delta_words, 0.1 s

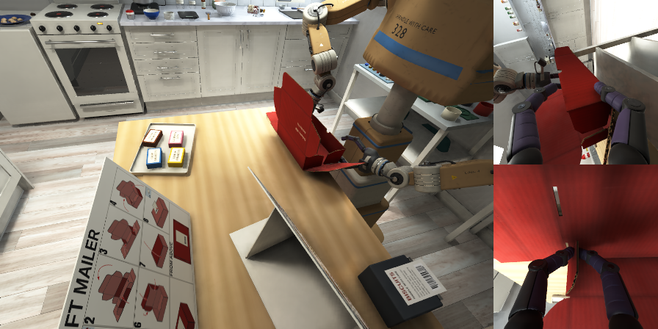R 237 595 843, -37 93 -8, 22 0 -98, 0, tips 0 -9 146, 0 5 145. L 413 573 698, -50 24 83, -5 95 -30, 59, tips 0 38 146, 0 -38 147. Base. Camera 1465, 5 70 71, 100 -6 0

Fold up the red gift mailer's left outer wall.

R right 0 tipaway 0 open 1t500516492i500477486 L right 5 up 2 near 5 tipaway 0 open 1t500501501i500500500
